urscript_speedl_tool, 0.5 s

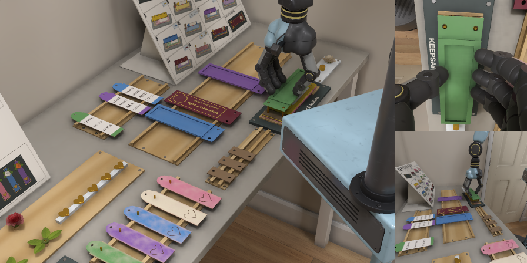R 213 782 1243, 0 100 -1, -84 0 55, 33, tips 0 -30 176, 30 26 178, 0 26 178, -30 26 178. Camera 853, 0 60 80, 100 1 0

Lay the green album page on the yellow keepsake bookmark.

speedl(in_tool([-0.001, 0.000, 0.041, 0.00, 0.00, 0.00]), a=5)
rq_move(225)
set_thumb([0.000, 0.000, 0.000])
set_index([0.000, 0.000, 0.000])
set_middle([0.000, 0.000, 0.000])
set_ring([0.000, 0.000, 0.000])
